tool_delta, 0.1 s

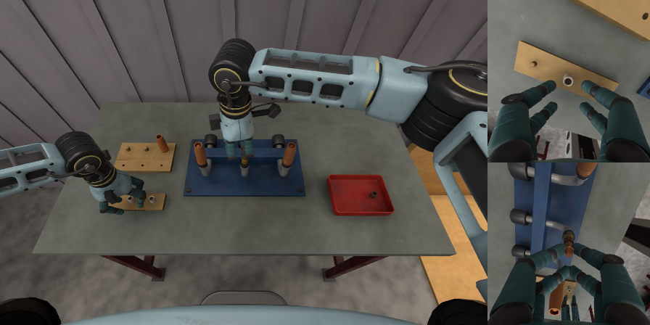R -15 450 327, 0 100 0, 22 0 -98, 5, tips 18 -10 129, 19 11 130, -19 5 128, -19 -4 128. L -308 582 254, 0 100 0, 92 0 38, 34, tips 19 25 131, 19 -25 131, -19 -25 131, -19 25 131. Base. Head 0 57. Camera 632, 0 84 55, 100 0 0

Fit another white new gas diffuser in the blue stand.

R504512500500500423495t500526484i500460467m500466472r500534470 L500500500500500500499t500500500i500500500m500500500r500500500 B500500500
